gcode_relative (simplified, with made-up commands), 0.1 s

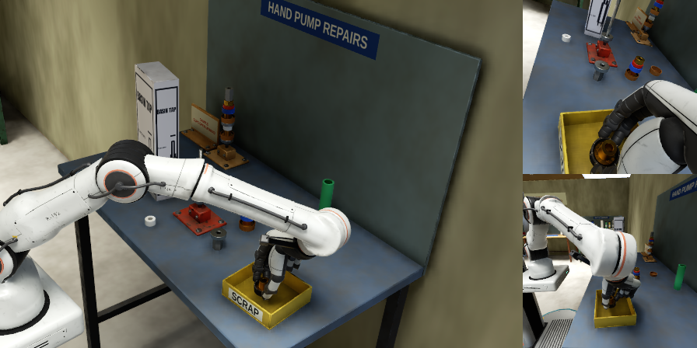R 528 -351 51, -20 14 -97, 57 82 0, 38, tips 21 34 176, 34 93 178, 8 94 178, -15 60 80, -31 60 72. Camera -286 -1073 981, 63 59 -50, 71 -70 7

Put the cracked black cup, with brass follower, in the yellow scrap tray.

G91 G1 X0.1 Y-0.3 Z-7.0 A0.0 B0.0 C0.0 S23.7
